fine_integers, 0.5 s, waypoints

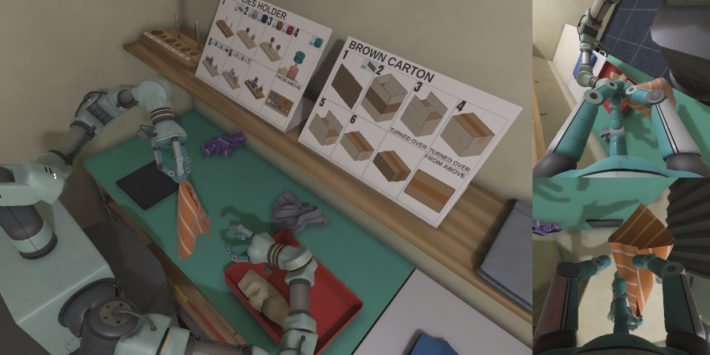R 441 -123 161, -18 93 -32, -86 0 51, 37, tips 0 -26 147, 23 13 146, -23 13 147. L 368 0 385, -28 -76 -58, -84 49 -24, 1, tips 0 8 147, 7 3 148, 5 -8 144. Base. Camera 47 -579 1043, 53 46 -71, 70 -71 6
44086,-12328,16116,-12630,18407,14757,3679,0,-2584,14672,2319,1297,14645,-2330,1319,14658,36808,-23,38528,10336,-20817,8206,53,0,766,14726,731,258,14783,478,-809,14419,0,0,0

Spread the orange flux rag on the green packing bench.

41808,-12237,15803,-8005,20166,14924,3452,0,-2449,14671,2238,1310,14646,-2174,1218,14655,36801,-32,38535,10329,-20813,8210,4116,0,-2015,12831,-2981,1737,11591,2610,1531,11899,9,14,4
